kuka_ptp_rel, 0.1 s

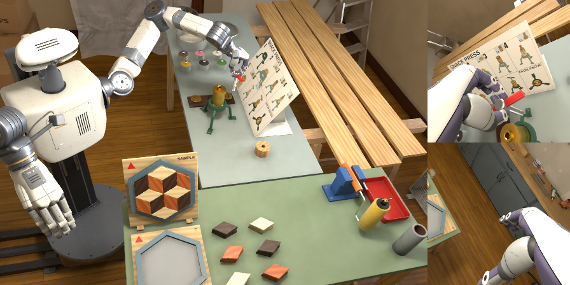R joints 133 42 -87 86 -86 97 -136, 538 -219 1281, 0 0 -100, 100 0 0, 96, tips 15 -12 123, 21 106 124, 4 106 125, -13 107 122, -28 104 102. L joints 47 124 -32 107 82 -89 71, 299 642 1127, 0 0 -100, -23 -97 0, 13, tips 15 -31 124, 24 -58 125, 6 -60 126, -10 -42 56, -22 -42 51. Torso joints 616. Base. Camera 1053 -301 2032, -44 50 -75, 68 73 9

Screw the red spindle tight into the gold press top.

R: PTP_REL {A1 0.02, A2 0.10, A3 0.02, A4 0.14, A5 0.01, A6 0.01, A7 0.05}
L: PTP_REL {A1 5.64, A2 3.00, A3 -3.81, A4 1.47, A5 2.28, A6 1.98, A7 -6.79}
L: GRIP(0.0)
